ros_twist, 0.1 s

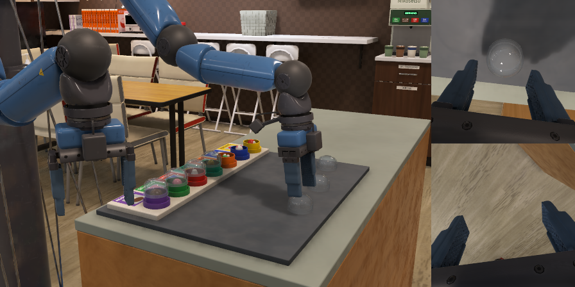R 515 -251 939, 0 0 -100, 56 83 0, 94. L 680 163 867, 14 0 -99, -1 100 0, 63. Base. Camera 1062 -729 1226, -54 80 -27, 83 56 -1

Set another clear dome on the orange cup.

right_twist: {linear: {x: 0.000, y: 0.000, z: 0.000}, angular: {x: 0.00, y: 0.00, z: 0.00}}
right_gripper: {position: 0.094}
left_twist: {linear: {x: 0.001, y: 0.006, z: -0.010}, angular: {x: 0.00, y: 0.00, z: 0.00}}
left_gripper: {position: 0.063}
cmd_vel: {linear: {x: 0.000, y: 0.000}, angular: {z: 0.00}}
